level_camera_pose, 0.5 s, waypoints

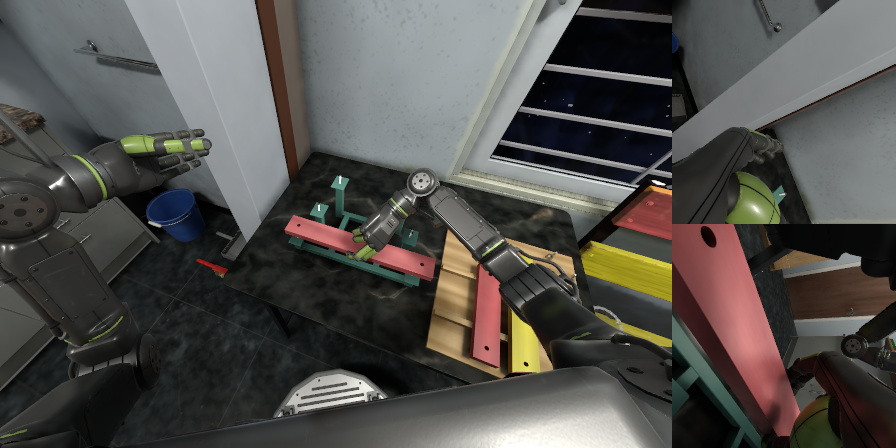R 56 556 366, -60 76 24, -36 1 -93, 49, tips 15 18 124, 24 82 126, 7 83 125, -10 43 55, -22 42 51. L -217 234 351, 87 11 49, 49 -40 -78, 96, tips 15 12 123, 21 -106 124, 4 -106 125, -13 -107 122, -28 -104 102. Base. Head -8 52. Camera 666, 0 79 61, 100 0 0
R514639341440576524464501407049t500500500i500500500m500500500r500500500l500500500 L446558338587511549549460422096t500500500i500500500m500500500r500500500l500500500 B500500500 E500500

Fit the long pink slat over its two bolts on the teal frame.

R514640341440576524463501407035t504541486i498477496m499477494 L446558338587511549548460422096
